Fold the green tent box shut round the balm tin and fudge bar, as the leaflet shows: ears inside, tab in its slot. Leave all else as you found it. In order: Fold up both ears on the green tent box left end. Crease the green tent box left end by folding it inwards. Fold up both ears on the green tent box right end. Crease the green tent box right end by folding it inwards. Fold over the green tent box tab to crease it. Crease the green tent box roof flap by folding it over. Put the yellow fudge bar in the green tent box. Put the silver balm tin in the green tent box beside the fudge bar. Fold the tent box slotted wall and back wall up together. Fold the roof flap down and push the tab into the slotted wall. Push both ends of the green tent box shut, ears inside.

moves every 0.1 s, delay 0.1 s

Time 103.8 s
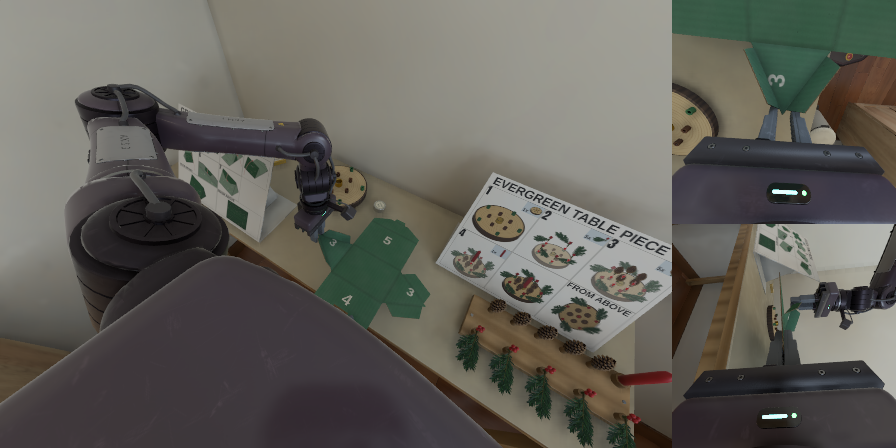C555 R507654292463500593500400500001e571616172 L488648344498600497445496416018e421557335

L517483487
L519487485
L520490484499500500500e518500510
L520493484e521496511
L520495484e523496511
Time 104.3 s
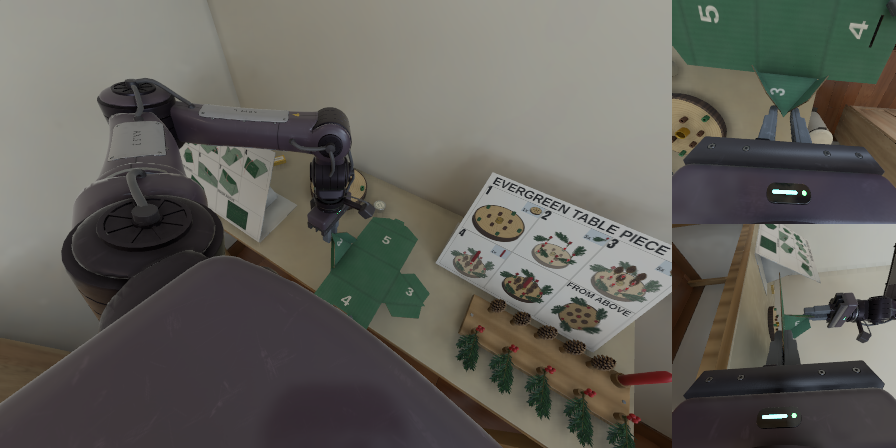C555 R507654292463501593500400501001e571616173 L497640338498600497445496416018e428557339

L520499485e523498510
L519502486e522497509
L516505488e522495508
L513507489e519496506
L511507491e515500504
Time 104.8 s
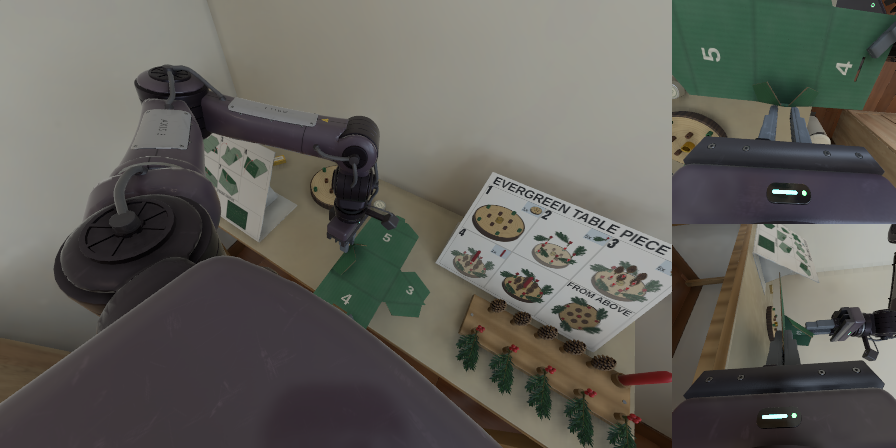C555 R507653292463500593500400500001e571616173 L507640331498600496445496416017e439554344

L508507493e514500503
L504505495e508499502
R500499499 L502498498e502497501
Re500501500 L503485498e503489501
Re500500500 L505473497e506480502
